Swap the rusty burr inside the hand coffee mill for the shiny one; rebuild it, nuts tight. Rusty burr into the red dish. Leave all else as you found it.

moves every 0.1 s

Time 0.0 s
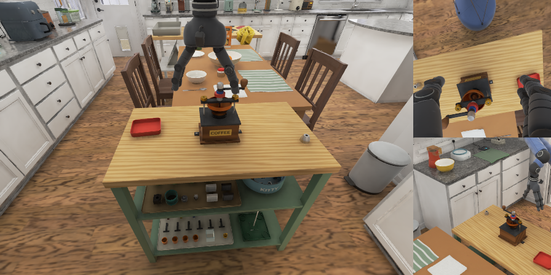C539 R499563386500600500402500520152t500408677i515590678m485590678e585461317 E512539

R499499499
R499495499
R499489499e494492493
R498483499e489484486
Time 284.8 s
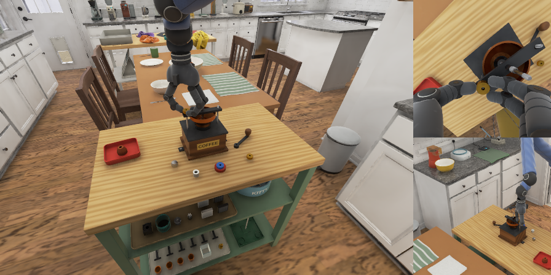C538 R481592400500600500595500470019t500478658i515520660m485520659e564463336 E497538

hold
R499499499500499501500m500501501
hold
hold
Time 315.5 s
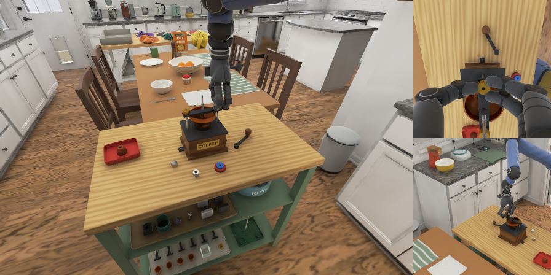C538 R510592411500600500525500403012t500481658i515516659m485516659e598485347 E497538

R500499497500550499500t500509495i500494497
R500499497500550500500
R500499497500548500500i500495498m500495498e506513506
R499499497500532500500
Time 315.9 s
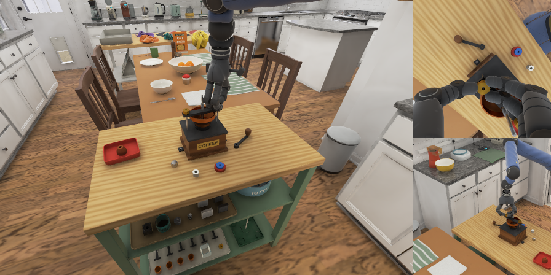C538 R511592411500600500447500415012t500481658i515516659m485516659e600490349 E497538

R499498497500513499500
hold
R498499498
R498499498501500500500t500508496m500495498
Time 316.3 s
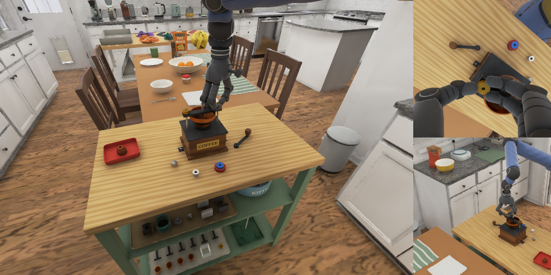C538 R511592411500600499437500422012t500481658i515516659m485516659e599490349 E497538

R499499497501499500500t500503498i500498499m500498499e500498499
R499499498500497500500t500499500i500501500m500501500e498495498
R498499498500495500500t500498500i500502500m500502500e497495498
R499499498500494500500t500498500i500503500m500503500
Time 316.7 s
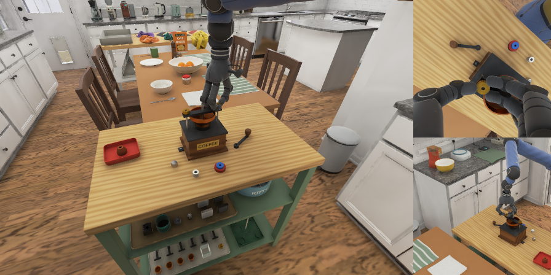C538 R511592411500600500440500420016t500479658i515517659m485517659e599488348 E497538

R499499498500491500500i500502500m500502500
R499499499500487500500
R499499499501474500500
R498498499501460500500
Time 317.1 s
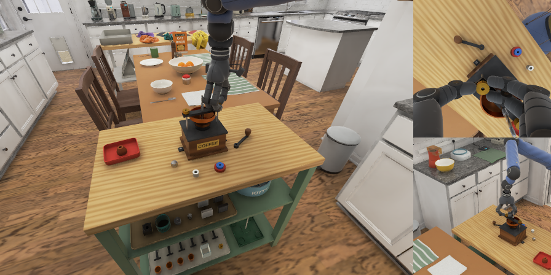C538 R511592411500600500460500408019t500478658i515519659m485519659e598487348 E497538

R498498499500453500500e493489495
R498498499500451500500
R498499499500449500500
R499498499500449500500e492487494
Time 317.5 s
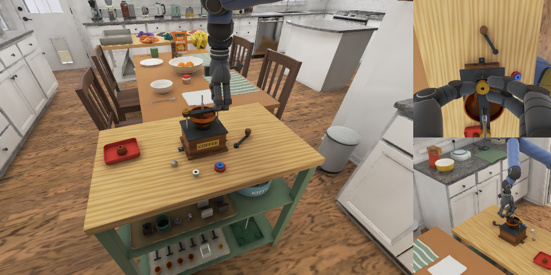C538 R510592411500600500531500405019t500477658i515519659m485519659e596482345 E497538

R499499499500449500500
R499498498500449500500
R499499498500449500500t500501500i500501500e491488493
R498498499500449501500
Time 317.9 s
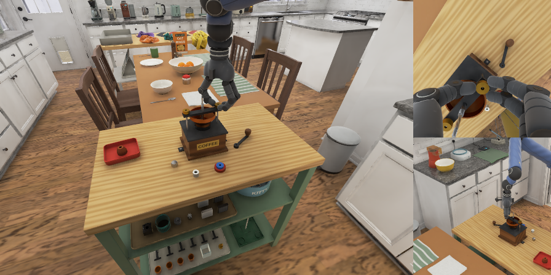C538 R510592411500600500588500453019t500477658i515519659m485519659e592475342 E497538

R498498498500450501500
R500498498500465500500e493491495
R500498499500485500500
hold
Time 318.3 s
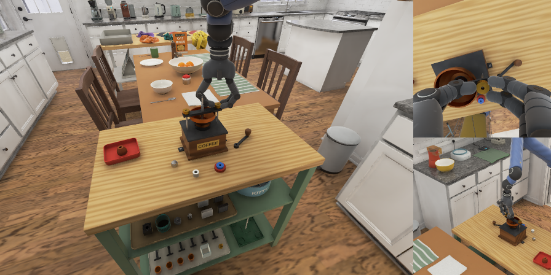C538 R510592411500600500600500502019t500478659i515520660m485519659e589471339 E497538

hold
R499499499500502500500i500499501m500500501
R499499499500503500500t500502499i500499500e504509506
R499499499500504500500t500508497i500495498m500495499e505510507
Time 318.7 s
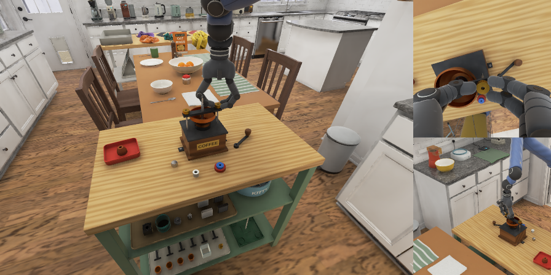C538 R510592411500600500600500500019t500478658i515519660m485519660e590472339 E497538

R499499499500506500500t500513493i500490495m500490495
R500498499501510500500t500517490i500487493m500487493
R500498499501516500500t500515491i500489494m500490494
R500498500500530500500t500516492i500488495m500490496
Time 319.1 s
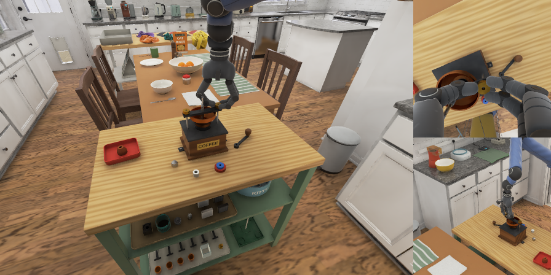C538 R510592410500600500599500485012t500482657i515516658m485515658e592474341 E497538

R501498500500544500500t500515493i500489495m500491496
R501498500500551499500t500514493i500490496e507515509
R501498499500552499500t500513494i500491496m500492497
R501498499500552500500t500511494i500492496m500493497
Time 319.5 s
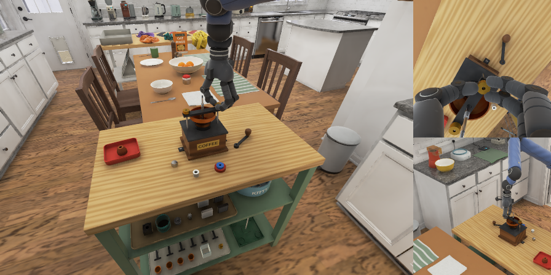C538 R510592411500600500567500426012t500482658i515517659m485515659e595480344 E497538

R501498498500551500500t500510494i500492496m500494497e508515508
R501499498500551500500t500509495i500493497m500495498
R501499498500550499500i500494498m500496498
R501498497500549499500t500508496e505514507
